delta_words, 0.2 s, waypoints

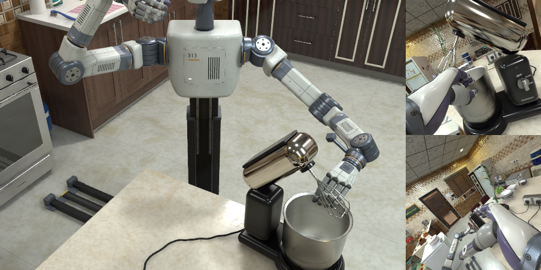R -114 449 1346, 96 28 -6, -2 -15 -99, 96, tips 15 -12 123, 21 106 124, 4 106 125, -13 107 122, -28 104 102. L 346 911 991, -51 80 -33, 42 56 71, 0, tips 18 -52 121, 22 -67 125, 5 -59 124, -13 -58 120, -27 -69 109. Base. Camera 1082, 0 57 82, 100 0 0

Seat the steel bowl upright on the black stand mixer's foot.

R right 0 L right 1 away 3 tipnear 1t492478486i499518494m500510494r500501500l500501500 B500500500
